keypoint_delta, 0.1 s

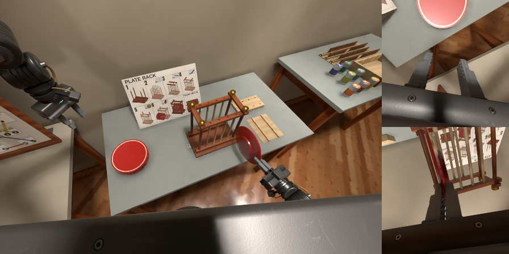R 295 647 262, -52 9 85, -86 -1 -52, 4. L -412 447 330, 0 100 0, -38 1 -92, 40. Base. Head -4 56. Camera 1579, 0 83 56, 100 0 0

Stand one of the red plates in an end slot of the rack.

R485502536496496498504497503 L500500500 B500500500 E501500
